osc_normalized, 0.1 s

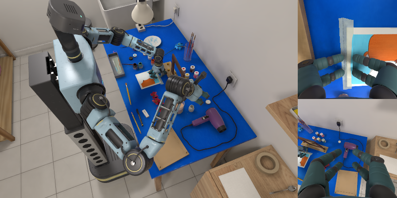R 519 -301 441, 62 18 -77, 26 -96 -1, 24, tips 19 -20 131, 19 20 131, -19 20 131, -19 -20 131. L 515 215 -6, -5 0 -100, -100 0 5, 16, tips 19 18 109, 19 -14 109, -19 -14 109, -19 18 109. Base. Camera 161 -730 1185, 15 54 -83, 94 -34 -5

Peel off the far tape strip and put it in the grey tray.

[0.000, 0.000, 0.000, 0.000, 0.000, 0.000, 0.57, 0.000, 0.000, 0.000, 0.000, 0.000, 0.000, 0.000, 0.000, 0.000, 0.000, 0.000, 0.000, 0.012, 0.011, -0.002, 0.000, -0.007, -0.003, 0.78, 0.000, 0.000, 0.000, 0.000, 0.000, 0.000, 0.000, 0.000, 0.000, 0.000, 0.000, 0.000, 0.000, 0.000, 0.000]
